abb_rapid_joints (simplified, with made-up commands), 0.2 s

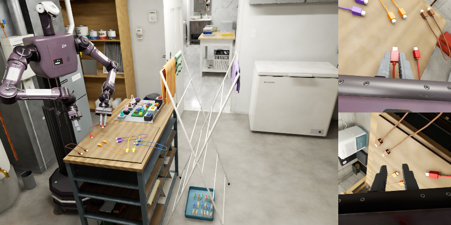R joints 44 46 -80 112 -59 -74 81, 441 -184 109, 55 -24 -80, -60 55 -58, 29. L joints 28 39 -71 97 -16 -21 67, 461 -11 71, 42 -61 -67, -61 -74 28, 15. Torso joints 875. Base. Camera 1687 -965 848, -52 74 -43, 83 56 -4
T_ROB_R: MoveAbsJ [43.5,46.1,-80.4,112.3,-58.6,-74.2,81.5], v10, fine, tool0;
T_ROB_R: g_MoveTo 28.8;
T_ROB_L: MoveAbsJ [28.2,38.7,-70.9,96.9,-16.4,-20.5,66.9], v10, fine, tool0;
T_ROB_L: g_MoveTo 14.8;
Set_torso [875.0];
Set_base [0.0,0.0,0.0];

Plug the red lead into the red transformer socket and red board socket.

T_ROB_R: MoveAbsJ [38.1,43.6,-76.6,111.9,-55.2,-79.9,88.6], v150, fine, tool0;
T_ROB_L: MoveAbsJ [28.3,40.0,-69.9,96.3,-18.6,-16.6,68.3], v50, fine, tool0;
T_ROB_L: g_MoveTo 0.0;
